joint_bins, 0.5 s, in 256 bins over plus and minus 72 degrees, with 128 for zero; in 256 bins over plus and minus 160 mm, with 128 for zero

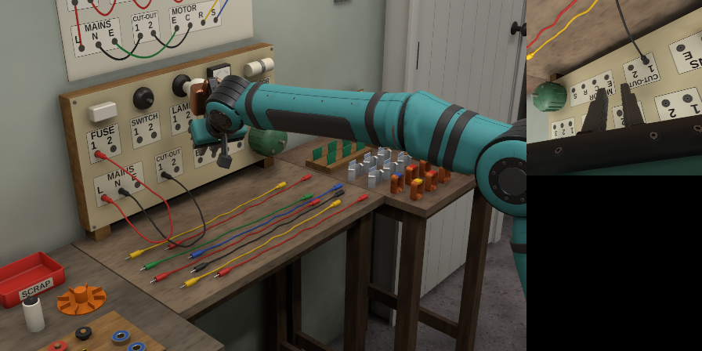R joints 16 16 79 -28 45 41, 906 -326 194, 53 -51 -68, 69 72 1, 19. Base. Camera 294 852 723, 34 -84 -41, -93 -37 -3

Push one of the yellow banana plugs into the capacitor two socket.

134 137 121 102 149 170 37 128 128 128
